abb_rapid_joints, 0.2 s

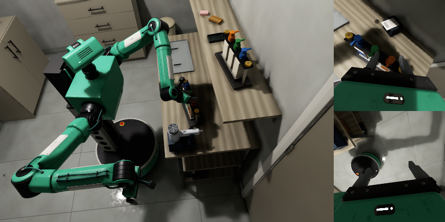R joints 18 117 -8 105 118 -95 10, 403 -566 330, 0 0 -100, 0 -100 0, 110. L joints 124 1 -120 99 -95 90 -45, 604 19 234, 55 49 -68, 70 -72 5, 57. Torso joints 528. Base. Camera 650 -773 1250, -15 55 -82, 99 11 -10
T_ROB_R: MoveAbsJ [18.2,116.5,-7.6,104.9,117.5,-94.6,10.0], vmax, fine, tool0;
T_ROB_R: g_MoveTo 110.0;
T_ROB_L: MoveAbsJ [124.1,1.1,-119.7,98.5,-95.0,90.2,-45.2], vmax, fine, tool0;
T_ROB_L: g_MoveTo 57.4;
Set_torso [528.3];
Set_base [0.0,0.0,0.0];

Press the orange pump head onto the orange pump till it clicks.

T_ROB_L: MoveAbsJ [128.6,4.0,-118.0,105.7,-91.8,91.9,-42.7], vmax, fine, tool0;
T_ROB_L: g_MoveTo 62.9;
Set_base [-0.1,0.2,0.0];
